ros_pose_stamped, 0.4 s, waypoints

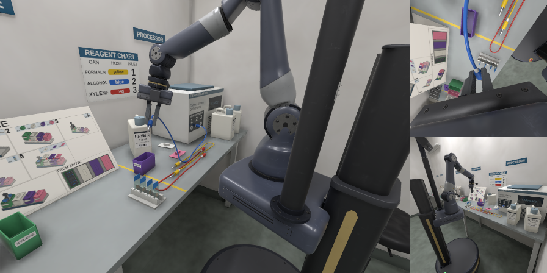R 420 254 256, 3 24 -97, -56 -80 -21, 15. Base. Camera -163 557 447, 66 -66 -35, -69 -72 5
pose: {position: {x: 0.4200, y: 0.2536, z: 0.2559}, orientation: {x: -0.949, y: 0.290, z: 0.021, w: 0.119}}
gripper: {position: 0.0149}
base: {forward: 0.0000, left: 0.0000, turn_left: 0.000}

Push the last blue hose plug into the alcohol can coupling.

pose: {position: {x: 0.4348, y: 0.1089, z: 0.2940}, orientation: {x: -0.962, y: 0.241, z: -0.049, w: 0.116}}
gripper: {position: 0.0000}
